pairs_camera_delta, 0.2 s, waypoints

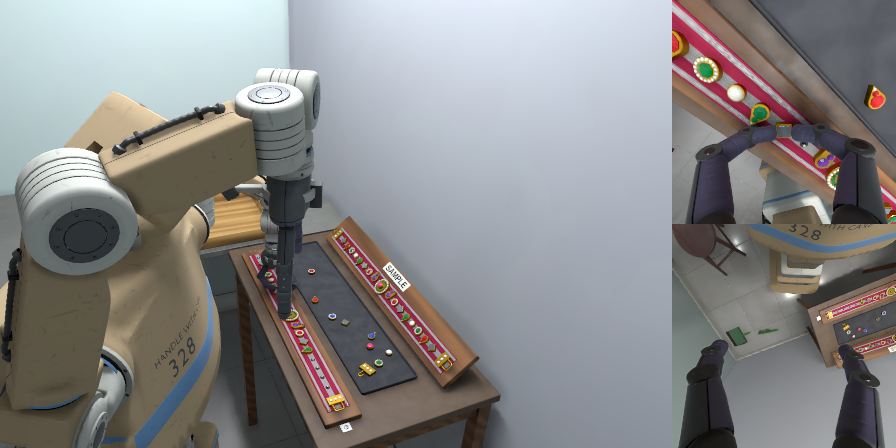R -60 65 718, -2 88 48, 4 -48 88, 126, tips 0 -74 146, 0 74 147. L -166 197 1543, -2 87 49, 92 20 -32, 14, tips 0 15 128, 0 -15 129. Base. Camera 947, 2 -87 -49

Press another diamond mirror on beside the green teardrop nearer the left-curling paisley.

R: position x=-1 y=+1 z=-2 rotation rx=+0.1 ry=+0.1 rz=-0.1 | L: position x=+3 y=-10 z=-2 rotation rx=+0.1 ry=+0.0 rz=+0.0 grip=+12 thumb thumb_x=+0 thumb_y=+7 thumb_z=+1 index index_x=+0 index_y=-7 index_z=+1 | base forward=+0 left=+0 turn_left=+0.0
